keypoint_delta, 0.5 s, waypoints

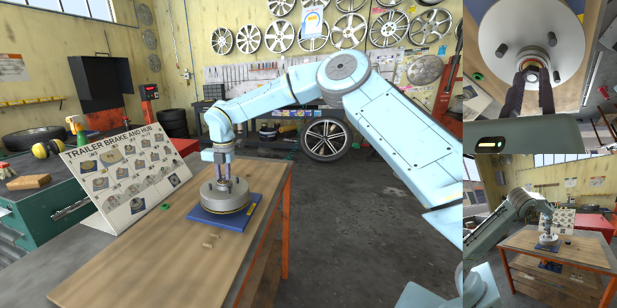R -40 311 620, 0 100 -1, 91 0 -41, 22. Base. Camera 451, -3 36 93, 100 8 0

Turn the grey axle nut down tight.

R490500494535500512466500487 B500501500
